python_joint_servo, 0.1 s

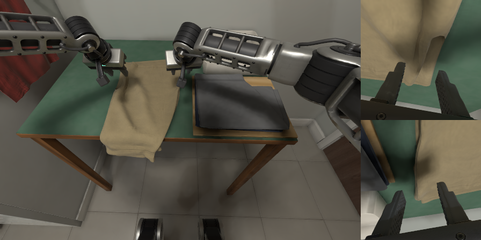R joints 78 10 -87 70 -130 66 59, 622 -2 858, 57 8 -82, -14 99 1, 45. L joints 98 40 -116 85 -106 49 53, 607 227 861, 50 -2 -87, 4 100 0, 44. Torso joints 356. Base. Head 0 53. Camera 115 0 1221, 61 0 -79, 0 -100 0
right.servo_j([1.363, 0.181, -1.515, 1.216, -2.277, 1.155, 1.023])
right.gripper.move(0.045)
left.servo_j([1.716, 0.697, -2.019, 1.485, -1.857, 0.862, 0.923])
left.gripper.move(0.044)
torso.move(0.356)
base.move(0.000, 0.000, 0.000)
head.move(0.000, 0.918)

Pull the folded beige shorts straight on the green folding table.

right.servo_j([1.362, 0.180, -1.515, 1.211, -2.276, 1.153, 1.019])
left.servo_j([1.713, 0.695, -2.018, 1.480, -1.854, 0.861, 0.917])
base.move(0.002, 0.000, 0.000)
head.move(0.002, 0.916)
